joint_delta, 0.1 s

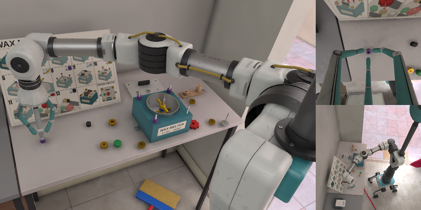R joints 87 -3 -93 38 -93 83 3, 663 111 40, 0 0 -100, -79 -62 0, 29, tips 0 -21 199, 18 10 200, -18 10 199. Torso joints 316. Base. Camera 0 390 753, 45 -63 -64, -74 -66 13

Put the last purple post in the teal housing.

R495502498504497494503500t500500500i500500500m500500500 B500500500
